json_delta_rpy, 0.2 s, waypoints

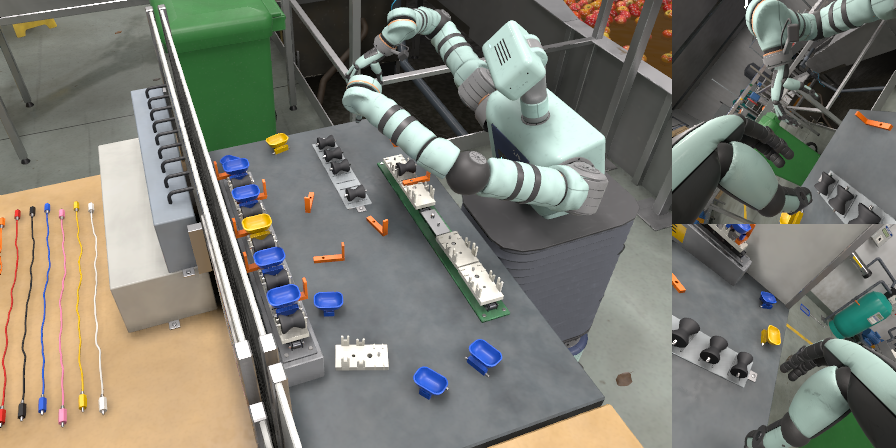R 422 -365 1044, 0 1 -100, 95 -30 0, 66, tips 13 0 104, 18 78 105, 3 79 105. L 518 -170 1095, -2 -34 -94, 27 90 -33, 33, tips 13 -16 104, 18 -62 106, 4 -62 105. Base. Camera 967 1043 1904, -22 -70 -68, -95 32 -2

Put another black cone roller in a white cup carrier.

{"right": {"position": {"x": 0.2, "y": 0.0, "z": 0.7}, "thumb": {"thumb_x": 0.1, "thumb_y": 0.0, "thumb_z": 0.0}, "index": {"index_x": 0.1, "index_y": 0.6, "index_z": 0.3}, "middle": {"middle_x": 0.0, "middle_y": -0.2, "middle_z": 0.0}}, "left": {"position": {"x": 20.8, "y": 24.3, "z": -15.9}, "rotation": {"roll": 10.3, "pitch": -0.1, "yaw": 6.9}, "grip": 0.40, "thumb": {"thumb_x": 0.7, "thumb_y": 0.6, "thumb_z": 0.0}, "index": {"index_x": -0.1, "index_y": 0.8, "index_z": 0.0}}}
